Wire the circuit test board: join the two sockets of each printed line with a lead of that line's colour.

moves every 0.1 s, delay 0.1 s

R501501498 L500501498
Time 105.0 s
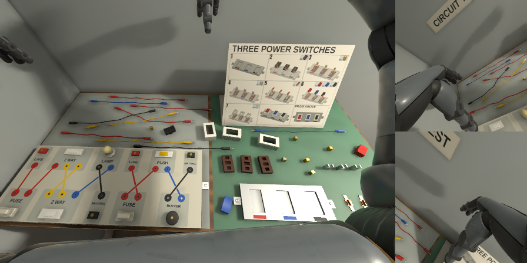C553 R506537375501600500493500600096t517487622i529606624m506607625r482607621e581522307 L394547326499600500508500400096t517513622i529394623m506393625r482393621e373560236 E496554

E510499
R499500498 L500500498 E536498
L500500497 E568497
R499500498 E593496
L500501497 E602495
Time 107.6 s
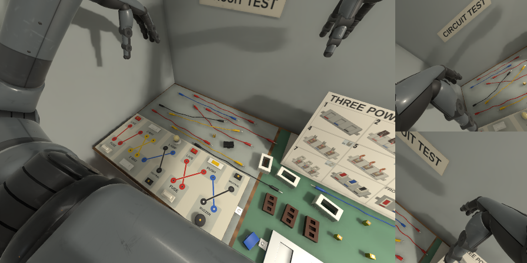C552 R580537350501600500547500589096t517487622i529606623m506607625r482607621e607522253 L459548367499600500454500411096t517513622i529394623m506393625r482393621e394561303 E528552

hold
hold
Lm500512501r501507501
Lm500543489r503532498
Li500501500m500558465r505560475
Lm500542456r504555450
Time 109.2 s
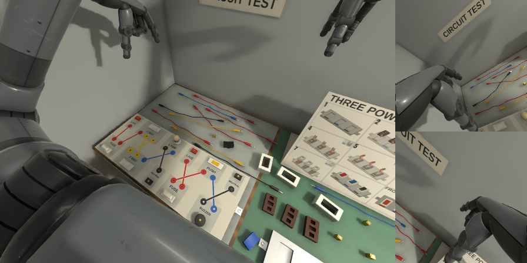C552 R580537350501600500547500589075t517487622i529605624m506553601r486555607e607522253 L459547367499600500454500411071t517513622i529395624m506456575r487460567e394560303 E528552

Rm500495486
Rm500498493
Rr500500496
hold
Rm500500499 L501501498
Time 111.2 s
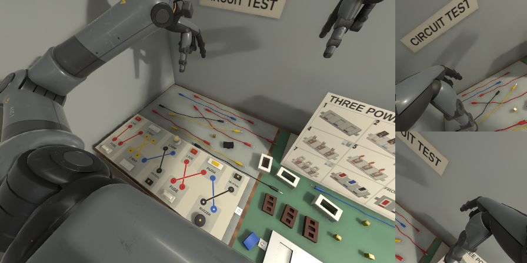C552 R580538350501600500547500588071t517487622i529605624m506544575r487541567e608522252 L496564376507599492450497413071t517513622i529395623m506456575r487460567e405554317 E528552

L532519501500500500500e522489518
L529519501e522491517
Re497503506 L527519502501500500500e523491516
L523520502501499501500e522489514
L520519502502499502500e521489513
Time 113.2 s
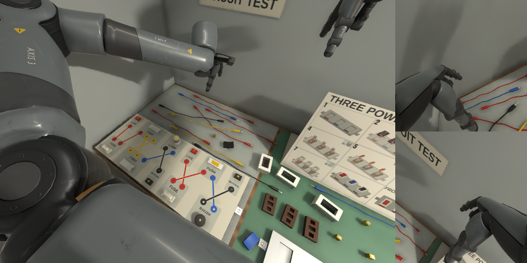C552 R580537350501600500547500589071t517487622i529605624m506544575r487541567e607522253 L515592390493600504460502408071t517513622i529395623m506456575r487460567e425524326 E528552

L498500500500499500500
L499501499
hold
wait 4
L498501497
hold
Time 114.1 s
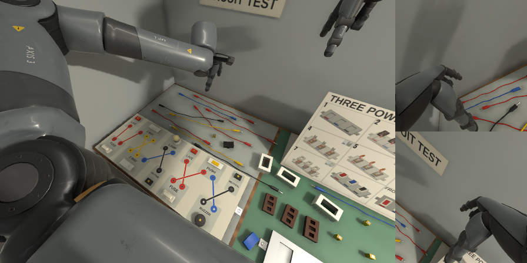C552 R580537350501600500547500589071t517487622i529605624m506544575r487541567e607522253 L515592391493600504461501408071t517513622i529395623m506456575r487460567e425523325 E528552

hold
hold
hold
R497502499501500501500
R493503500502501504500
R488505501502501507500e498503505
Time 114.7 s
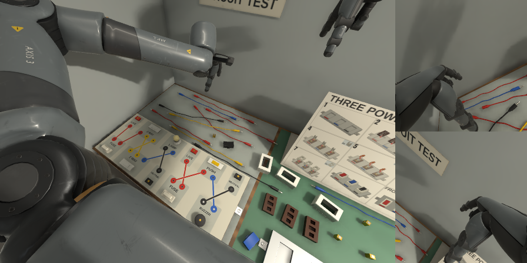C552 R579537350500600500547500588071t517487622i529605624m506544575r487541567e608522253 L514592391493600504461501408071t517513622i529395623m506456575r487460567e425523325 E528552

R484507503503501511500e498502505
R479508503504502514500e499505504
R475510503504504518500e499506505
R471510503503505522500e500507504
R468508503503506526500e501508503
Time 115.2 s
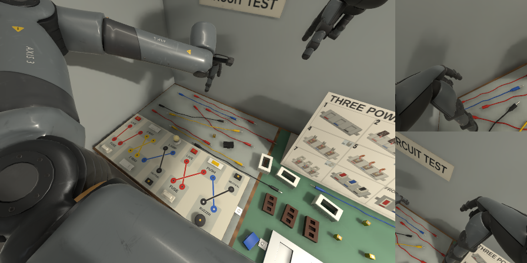C552 R569541352478597506549506587071t517487622i529605624m506544575r487541567e608523252 L515593391493600504461501408071t517513622i529395623m506456575r487460567e425523325 E528552

R465507503502508530500e501509503
R464504502500511534500e501509503
R464502502498514538500e502510502
R467499503495516542500e503511501 L499500498
R472496504491519546500e503512501
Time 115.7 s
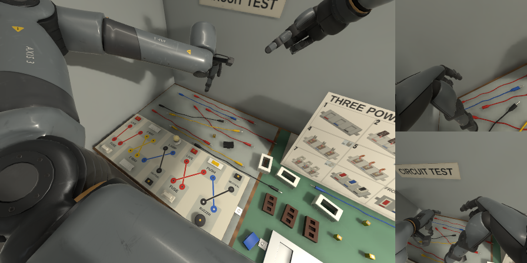C552 R548543355430569516553536577071t517487622i529605624m506544575r487541567e611526250 L515593391493600504461501408071t517513622i529395623m506456575r487460567e425523325 E528552

R479493506488522549500e503512501
R488493509484525552500e504513499
R500494513480528554500e504514499
R512499517477531556500e503515501
R525507519474533558500e504515499
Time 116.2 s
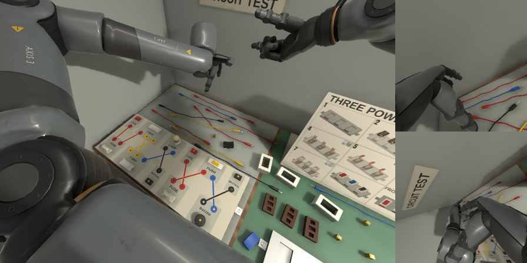C552 R539537362412496547518589541071t517487622i529605624m506544575r487541567e614530247 L514593390493600504461501408071t517513622i529395623m506456575r487460567e425523325 E528552

R532512520472534558500e503513500
R529507519474533557500e500509504
R518494517478530555500e495505511
R506485515481526553500
R499484512482524552500
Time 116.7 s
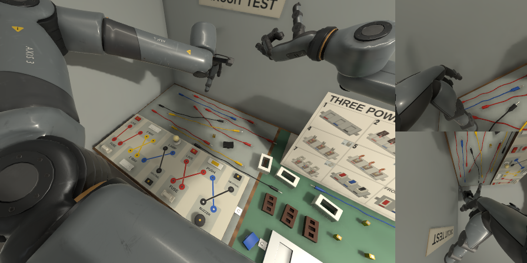C552 R555538375483471594433573511071t517487622i529605624m506544575r487541567e615532245 L514593391493600504461501408071t517513622i529395623m506456575r487460567e424523325 E528552

R498490508482524551500
R499498504482524552500e489495517
R500506501483524550500e489496516
R503514498484526547500e490496514
R508527495483528545500e491498512
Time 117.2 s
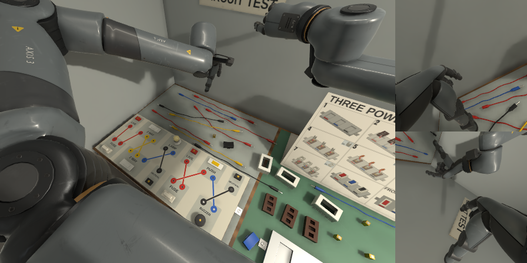C552 R557537380537519591408495538071t517487622i529605624m506544575r487541567e611528251 L515593391493600504461501408071t517513622i529395623m506456575r487460567e425523325 E528552

R514536491483530543500e493500510
R518544486484532540500e495502508
R520546482485534537500e496500506
R520546479486534532500e496502507
R517542476488533527500e496503507
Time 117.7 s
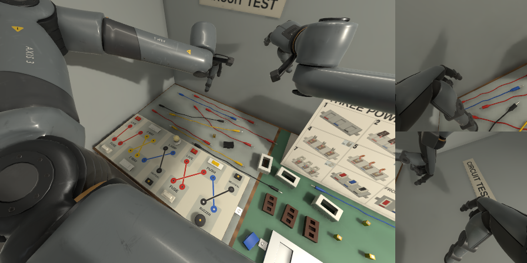C552 R566559373540577551467460586071t517487622i529605624m506544575r487541567e609526253 L515593391493600504461501408071t517513622i529395623m506456575r487460567e425523325 E528552

R515540474489533524500e496501506
R514536473490532520500e495503508
R512532473491529515500e496503507
R511528473493527512500e496501506
R509523475494525509500e496501506
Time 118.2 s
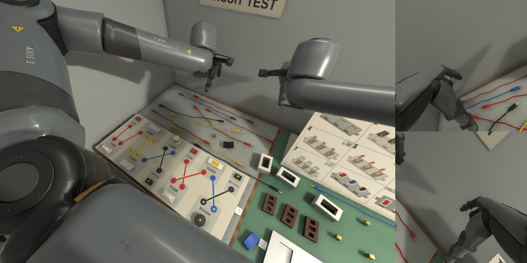C552 R574581359520597514537479591071t517487622i529605624m506544575r487541567e608526254 L515593390493600504461501408071t517513622i529395623m506456575r487460567e425523325 E528552

R508520476494522506500e496504507
R506516479495518504500e496504507
R505513482496515503500e496503507
R504509486497512502500e497503506
R502506489498508501500e497503506
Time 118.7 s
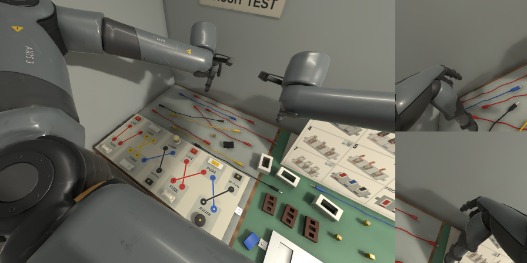C552 R578591347510599498571494571071t517487622i529605624m506544575r487541567e608525254 L515592391493600504461501408071t517513622i529395623m506456575r487460567e425523325 E528552

R501504493499504500500
hold
hold
R499500499500500500500
hold
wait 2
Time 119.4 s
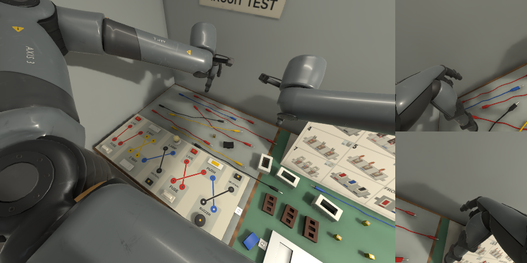C552 R579593344509599496576496565071t517487622i529605624m506544575r487541567e607525255 L515593391493600504461501408071t517513622i529395623m506456575r487460567e425523325 E528552

hold
R499501498
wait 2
R500500498
hold
R498505500499500500500t500505501i499490501 L498505500501500501500t500495501i499510501
R495516503498500501500t500510502i499485501 L496514503502500501500t500490502i499516501
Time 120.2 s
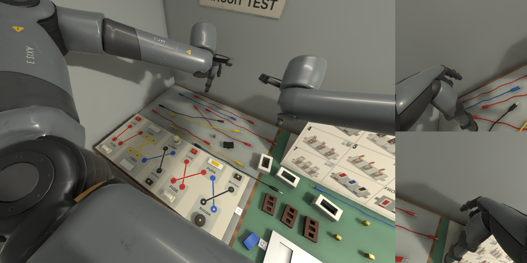C552 R579593344509599496576496565070t517487622i529604624m506544575r487541567e608525254 L514593391493600505461502408070t517513622i529396624m506456575r487460567e425523325 E528552

R496529505497499501500t500511501i499485496 L492527507503500502500t500489501i499515496
R499540504497499500500t500511499i499487489 L489539511503500503500t500489499i499513489
R504546499497500499500t500511494i499487486e493523515 L488546513502500503500t500489494i499512486
R510546493498501498500t500513487i499489490e496522510 L488548511502499504500t500487487i499511490
R513541490499501497500t500512486i499490495e498522507 L489544509503499505500t500488486i499510495
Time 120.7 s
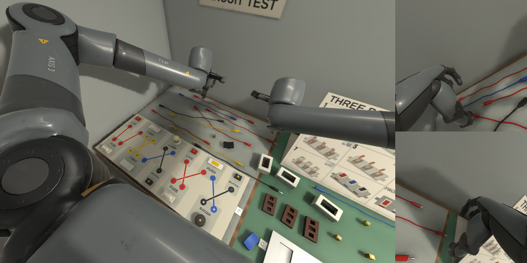C552 R579612345509599490576499565038t517506620i527578612m506544575r487541567e605533260 L510611396488599508461503408038t517494620i527422612m506456575r487460567e427529328 E528552

R511533490499501496500t500510490i499491498e497520507 L492537505503499505500t500490490i499509498
R507522493499500497500t500510495e496513506 L496525502502499504500t500490495
R503511496t500510499i500495500 L497513500t500490499i500505500
R500502498500500499500t500506500i500499500 Lt500494500i500501500
Rt501506498i500492496m500500498r500500498 L499499498501500500500t501494498i500508497m500500498r500500498
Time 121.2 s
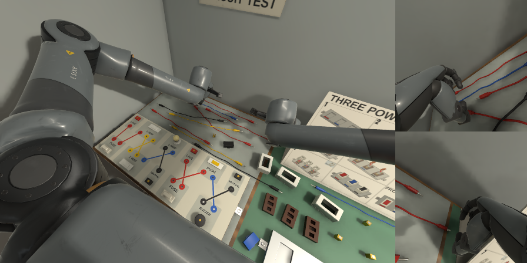C552 R584624342514598488576497565015t517523608i526567609m506544575r487541567e605539261 L507625399481598511462503408016t517477608i526433609m506456575r487460567e431536331 E528552

Rt500499500i500498500m500500499r500499500 Lt500501500i500502500m500500499r500499500
Rt500501500m500500501r500500501 Lt500499500m500500501r500500501
Rt499501501i500502502m500500501r500500501 Lt500499500i500499501m500500501r500500501
Rt500509497i499492496m500500499r500500498 L501502497502500502500t501492497i500509496m500500499r500500498
Rt500501500i500499500m500501500r500500499 L504506494506501507500t500499500i500501500m500499500r500500499
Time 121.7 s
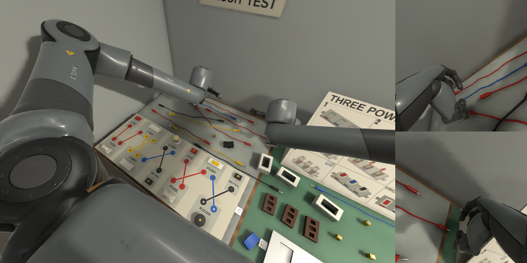C552 R584624342514598488576497564010t517527608i526564609m506544575r487540567e605539261 L507625399481597512462504408010t518473607i525436608m506456575r487460567e431537331 E528552

Ri500502501m500500501r500500501 L507510492509501512500t499500501i500497501m500500501r500500501e527507509
Rt500497501m500500501r500500501 L509513491510501513500m500500501r500500501
L509515491510501513500
L507517490510501513500
L506516492510502513500
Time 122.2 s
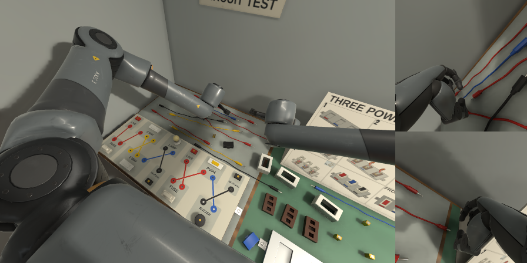C552 R584625342514598488576497564010t517528607i526564609m506544575r487540567e605539261 L510631395461588528458511410009t517472607i526436608m506456575r487460567e441541335 E528552

L504515494510502513500
L503514496508501510500
L501512497504500505500
L500512498e515509500
L499512499
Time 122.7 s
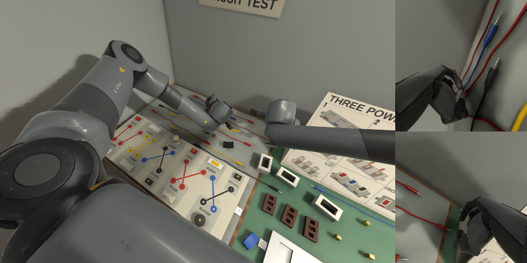C552 R584625342514598488576497564010t517528607i526564609m506544575r487540567e605539261 L512638394448576540455515412010t517472607i526435608m506456575r487460567e453548336 E528552

L499510499
L499506499
Li500500501
hold
hold
L499502499t501495501i500504501
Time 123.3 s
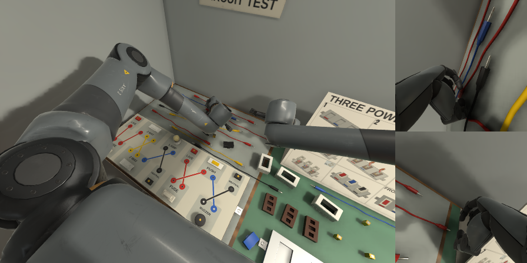C552 R584624343514598488576497564010t517528607i526564609m506544575r487540567e605539262 L512641394448576540455516412009t517472607i526436608m506456575r487460567e455549337 E528552

L498501500t501495500
Li500505500
Li499505500
Lt500498500i500505500
Lt500498500i500505500
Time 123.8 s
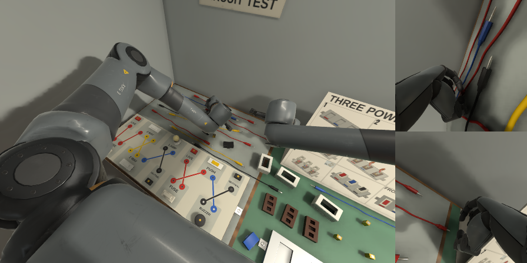C552 R584624343514598488576497564010t517528607i526564609m506544575r487540567e605539261 L512641395448576540455516412002t518467607i525441609m506456575r487460567e454549336 E528552

Lt500497500i500505500
Lt500501500i500501500
Lt501497498i500504497m500500499r500500499
Lt501493496i499507495m500500497r500500497
Lt501490495i499509494
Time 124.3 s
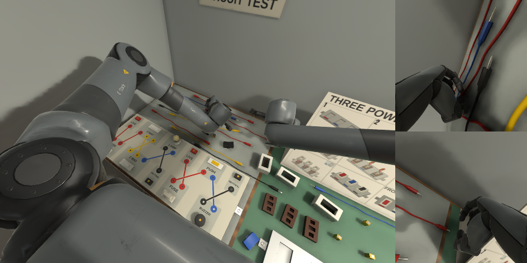C552 R584624343514598488576497564010t517528607i526564609m506544575r487540567e605539261 L512641395448576540455515412000t517466607i525444608m506456575r487460566e454549336 E528552

Lt501490496i499510495m500500497r500500497
Lm500500497r500500497
Lm500500497r500500497
Lt502489495i499511494m500500497r500500497
L498501498
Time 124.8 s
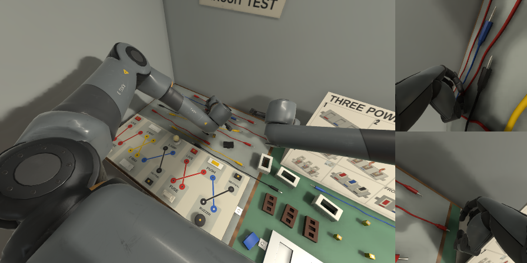C552 R584624343514598488576497564010t517528607i526564609m506544575r487540567e605539261 L512641395448576540455515412000t516465607i525444609m506456569r487460561e454549336 E528552

L499495497497500500500m500500497r500499497
L500488496492500498500
L502480495488500496500t502492496i499509495m500500497r500499498
L504478492486499494500t502495498i499505497m500500497r500499498
L504480492485499492500r500499499
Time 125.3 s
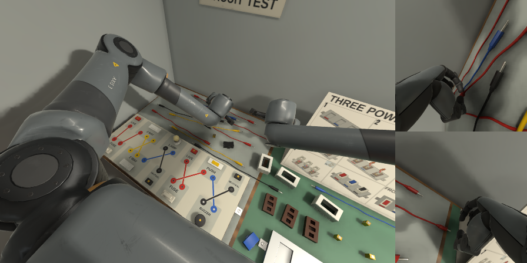C552 R584624342514598488576497564010t517528607i526564609m506544575r487540567e605539261 L513635393451582529455505411000t516465607i525445609m506456565r487458557e451545336 E528552

L503485495485499491500m500499498
L500489500487499489500m500499499r500499500e491492498
L498493504489499487500e490496498
L497496505492499488500e493501499
L497498504495500489500
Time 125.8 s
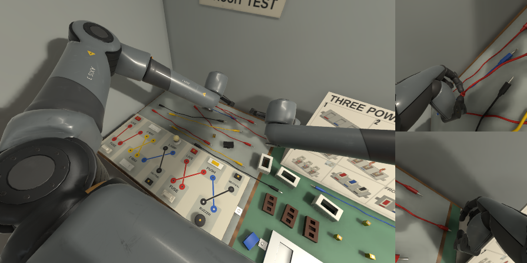C552 R584624342514598488576497564010t517528607i526564609m506544575r487540567e605539261 L515628392469595507456493410000t516465608i525445609m506455563r486457556e442538335 E528552

L498500501497500493500
hold
hold
hold
R497504502496499494500
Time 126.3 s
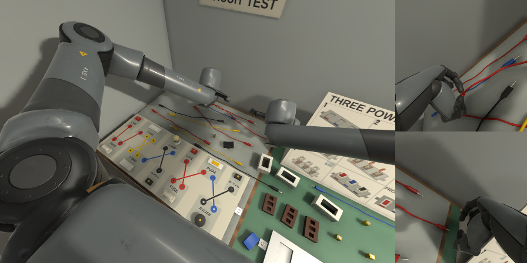C552 R584624342514598488576497564010t517528607i526564609m506544575r487540567e605539261 L515628393477597503456493411000t516465608i525445609m506455563r486457556e438538334 E528552

R495508504492498488500
R493512506491498486500
R492514507491498486500
R493516505490498485500
R494516504490498485500
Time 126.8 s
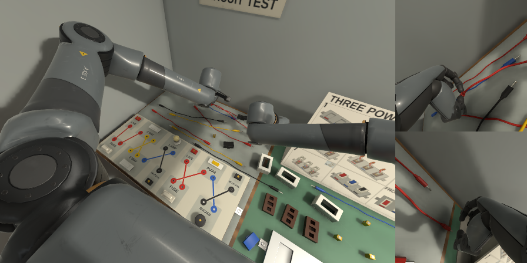C552 R582630345536590474573490568010t517528607i526564609m506544575r487540567e595543271 L515629393477597503456493411000t516465608i525445609m506455563r486457556e438538333 E528552

R495515503491498486500
R495514501492498487500
R497512499495498492500
R499511499e486512505
R500512498500500500500
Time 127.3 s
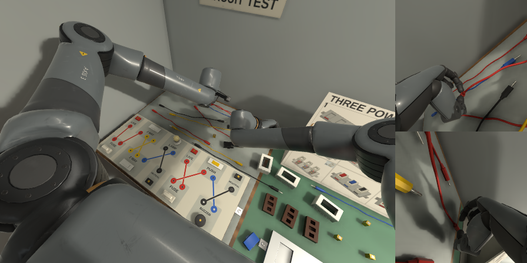C552 R581637347555576464568485572010t517528607i526564609m506544575r487540567e580553279 L515629393477597503456493411000t516465608i525445609m506455563r486457556e438538333 E528552

R500512498
R500508498
R499506498i500501501
Rt500500501
hold
R499505498t501502501i500499501
R499503498t501504500i500496501
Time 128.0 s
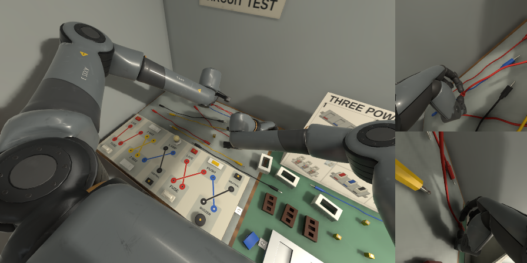C552 R581640347555576464568484571009t517528607i526564608m506544575r487540567e578555280 L515628393477597504456493411000t516465608i525445609m506455563r486457556e438538334 E528552

R500502498t501504500
R499502498i499496500
R499502497t500502500i500495500 L499500499
Rt500502500
Rt500502500i500495500
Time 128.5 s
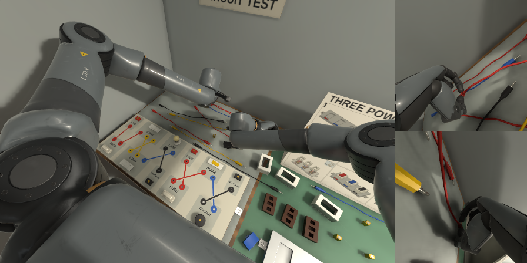C552 R581640347555576464568484572003t518532607i525560609m506544575r487540567e578555280 L515629393477597503456493411000t516465608i525445609m506455563r486457556e438538334 E528552

Rt500503500i500495500
Rt500503500
Rt500499500i500499500
Rt501503498i500497498m500500499r500500499
Rt501507496i499493496m500500497r500500497
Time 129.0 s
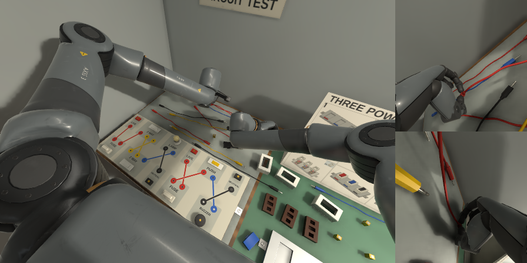C552 R581639347555576464568484572000t517534608i525557609m506544575r487540567e578555280 L515629393477597503456493411000t516465608i525445609m506455563r486457556e438538334 E528552

Rt501510495i499491495
Rm500500497r500500497
Ri499490495m500500497r500500497
Rm500500497r500500497
R499496497503500501500m500500497r500500497
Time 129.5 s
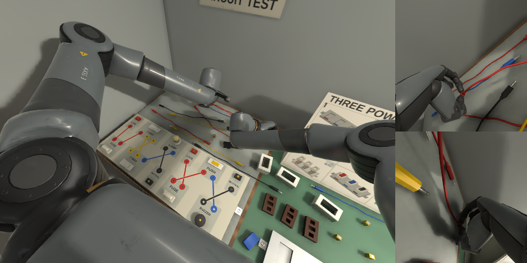C552 R581640347555576464568485572000t516535607i525557608m506544571r487540562e578555280 L515629393477597503456493411000t516465608i525445609m506455563r486457556e438538334 E528552

R498488496507501503500t503510496m500500497r500500497
R499479496511502505500t502508497i499492495m500500497 L499498498500499499500
R498473494514503506500t502504498i499495497m500500497r500501498 L499495498499498497500
R496471493516503507500m500500497e520480490 L500489498498495494500
R495472493516503508500t502505498r500501499e518481489 L501483497496491491500
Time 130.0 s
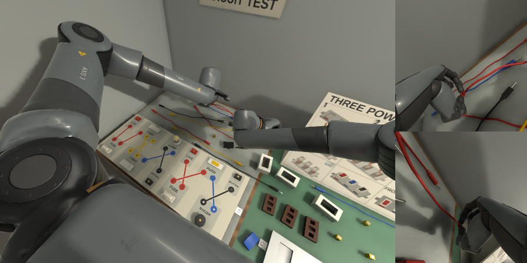C552 R580632346548584476571478567000t516535607i525556609m506544566r487541558e586548277 L515628393479598502457493410000t516465608i525445609m506455563r486457556e437538333 E528552

R494473492515503509500i500493496m500501498r500501499 L502480494496489489500
R494475491514502510500t502507497i499492496r500501499 L504481492496489488500
R494477491514502510500t502508496i499491495r500501499 L507482489496489488500
R494478491514503511500t502509496 L508484487496489489500
R494481491513503511500t502506498i500494497 L510486483496489489500
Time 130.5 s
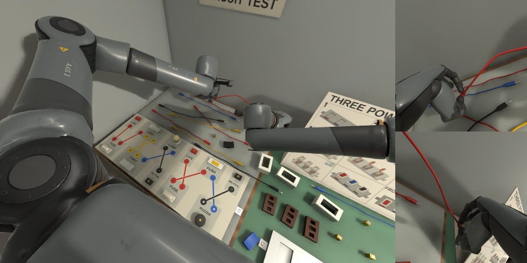C552 R576617343532595500578474557000t517535607i525556609m506545563r486542557e598538268 L518617390500600493474493404000t516465608i525445609m506455563r486457556e431535331 E528552

R494483491513502512500t502504498i500495497e516495483 L513488479497489489500
R494485492512502513500 L514491477497489489500
R496486493512503513500 L515492475497489490500
R497489493511503513500t501505498 L516495472497488490500
R498491494510503514500 L516497471498489490500e509505504
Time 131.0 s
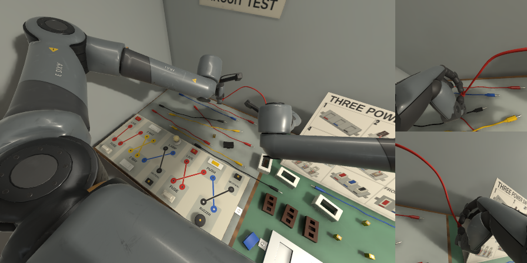C552 R572608340509597523586481547000t518534607i525556609m506545563r486543556e609535257 L526611379522597489493491401000t516465608i525445609m506455563r486457556e428535330 E528552

R498494495510504514500 L516500472499489490500e510506505
R498495496509504514500 L514500474499489490500
R499497497508504515500 L512501476499489490500
R500499497508504515500e509506484 L510502480499489491500
R500500498507504513500 L507503485500491492500
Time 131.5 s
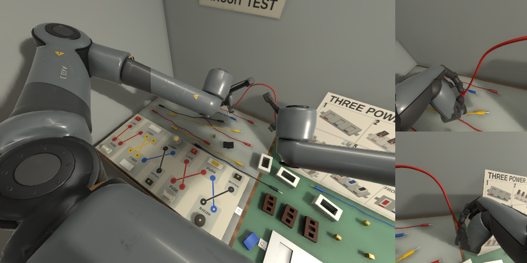C552 R571604339485591540592498539000t517534607i525556609m506545563r486543556e616538246 L535610365542590494512488402000t516465608i525445609m506455563r486457556e429538331 E528552

R500500498504503510500 L503502491500493493500
R499500499502502506500 L500501496500495495500t500495498
hold
hold
hold
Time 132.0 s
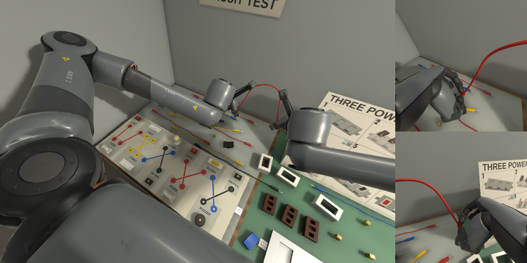C552 R571603339474584547593510534000t517534607i525556609m506545563r486543556e618539241 L538610361552585500523486404000t515465607i525445609m506455563r486457556e429541331 E528552

hold
hold
R501495499497500502500 L499497498497497501500
R503488498494501505500 L497490496495495502500
R505477495493501507500 L495476491494495503500e506482500
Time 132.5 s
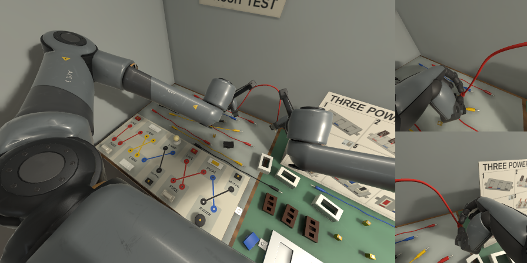C552 R571602339473585545593512534000t517534607i525556609m506545563r486543556e618538240 L538609361552586499524484404000t515465607i525445609m506455563r486457556e430540331 E528552

R504471492492501508500 L494464489494496504500t502495498
R500476491493500507500 L494463490496499504500t502494498i500506497
R498487492495499505500e498490500 L495473493498501504500t502493497i499507496
R498495496497499503500 L497486497t502494497i500506496
Lt502495498i500505497
